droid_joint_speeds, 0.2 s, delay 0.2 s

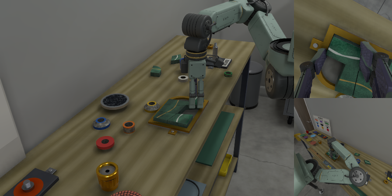R joints 60 107 -65 140 -60 92 -127, 488 77 33, 0 0 -100, -53 85 0, 59. Torso joints 588. Base. Camera 114 868 526, 51 -71 -49, -83 -56 -6

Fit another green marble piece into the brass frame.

[0.00, 0.00, 0.00, 0.00, 0.00, 0.00, 0.00, 0.55, 0.000, 0.000, 0.000, 0.00]
